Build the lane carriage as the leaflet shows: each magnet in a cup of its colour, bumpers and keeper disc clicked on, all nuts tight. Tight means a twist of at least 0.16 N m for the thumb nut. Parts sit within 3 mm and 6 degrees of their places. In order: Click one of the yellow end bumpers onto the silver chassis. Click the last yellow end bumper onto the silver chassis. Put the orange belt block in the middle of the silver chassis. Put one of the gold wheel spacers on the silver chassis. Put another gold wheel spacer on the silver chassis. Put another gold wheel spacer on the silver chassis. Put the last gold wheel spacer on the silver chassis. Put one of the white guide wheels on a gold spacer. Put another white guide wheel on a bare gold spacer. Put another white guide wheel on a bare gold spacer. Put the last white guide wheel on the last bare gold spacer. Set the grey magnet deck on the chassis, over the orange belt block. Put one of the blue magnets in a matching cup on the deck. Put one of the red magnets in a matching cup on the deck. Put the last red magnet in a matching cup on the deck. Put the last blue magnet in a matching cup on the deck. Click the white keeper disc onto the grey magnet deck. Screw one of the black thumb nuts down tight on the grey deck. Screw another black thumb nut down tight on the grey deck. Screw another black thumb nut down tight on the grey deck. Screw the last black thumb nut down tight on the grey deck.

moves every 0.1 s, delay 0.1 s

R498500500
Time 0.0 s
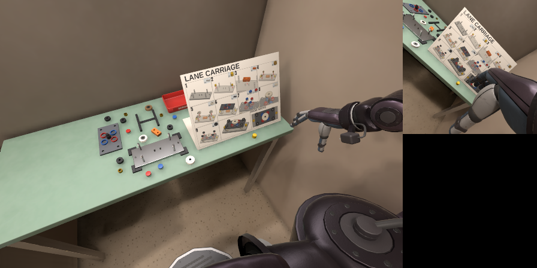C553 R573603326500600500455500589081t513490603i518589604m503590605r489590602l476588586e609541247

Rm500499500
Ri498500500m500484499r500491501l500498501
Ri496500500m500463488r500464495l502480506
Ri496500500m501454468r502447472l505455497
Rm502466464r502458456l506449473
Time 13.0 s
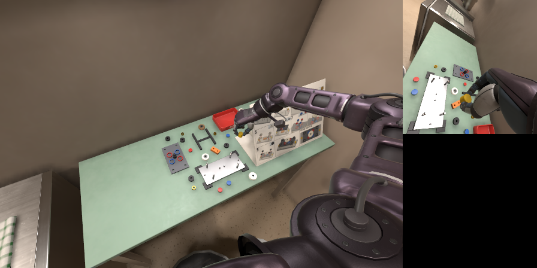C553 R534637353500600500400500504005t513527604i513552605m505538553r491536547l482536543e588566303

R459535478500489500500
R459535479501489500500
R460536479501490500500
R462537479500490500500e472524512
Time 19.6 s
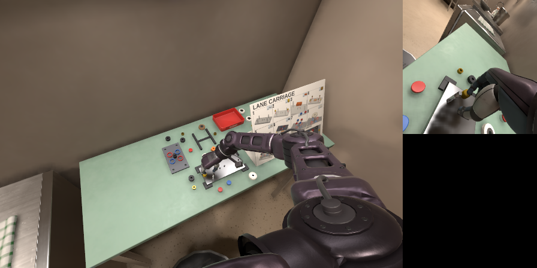C552 R507683338498600500404498472017t513518605i513558604m505537562r492534556l482533550e561597310

Ri499505502
R501510500
Ri499506501
hold
R501503500i499507501
R500491500e507487505
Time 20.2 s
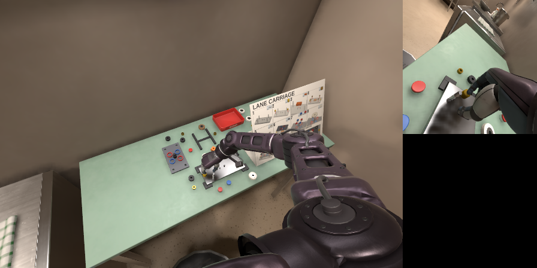C552 R507682338498600500404498472017t513518605i513559605m505537562r492534556l482533550e562597310

R499474500
R499457499i500499500
R500448497i501497499
R500447498i501496499
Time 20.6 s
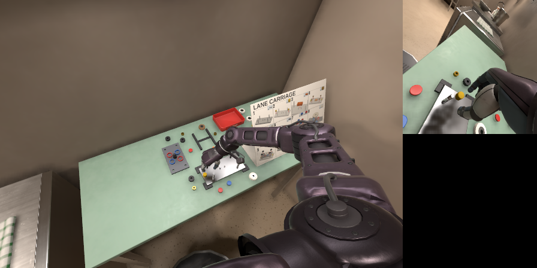C553 R507671337500600500404500472020t513518605i512564606m505537562r492534556l482533550e570586311

R499448499
R498450500e516473500
R499455499e513475500
R499464499
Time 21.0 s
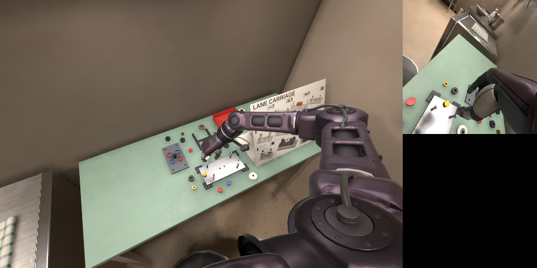C553 R507650338500600501404500472019t513518605i513561605m505537562r492534556l482533550e576575311

R499476498
R499488499
hold
hold
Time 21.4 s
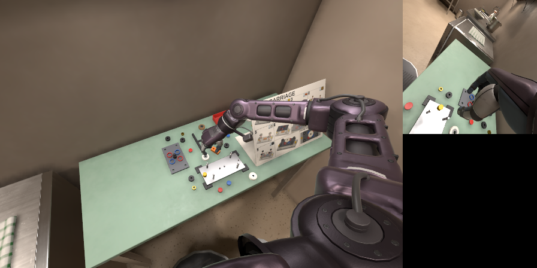C553 R507642337500600500404500472019t513518605i513561605m505537562r492534556l482533550e578572311

hold
hold
B500497502
B499492505
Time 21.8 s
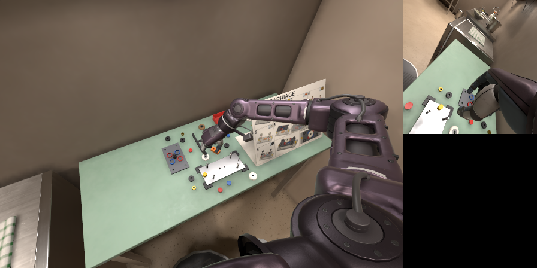C553 R507642337500600500404500472019t513518605i513561605m505537562r492534556l482533550e578572311

B499487509
B499482513
B499476517
B498471520
